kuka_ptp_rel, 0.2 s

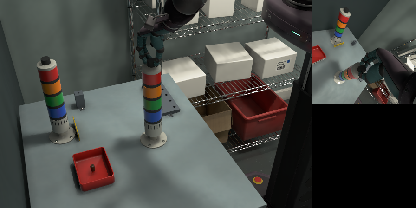R joints -35 45 -39 115 -31 17 102, 497 -81 303, 1 0 -100, 42 -91 1, 18, tips 14 29 124, 24 62 125, 6 62 124, -10 43 55, -22 42 51. Torso joints 946. Base. Camera 803 772 833, -28 -75 -60, -93 36 -2

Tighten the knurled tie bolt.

PTP_REL {A1 2.74, A2 3.44, A3 1.83, A4 -8.94, A5 10.99, A6 17.26, A7 8.58}
GRIP(3.1)
SET_thumb({thumb_x 1.1, thumb_y 0.0, thumb_z 0.7})
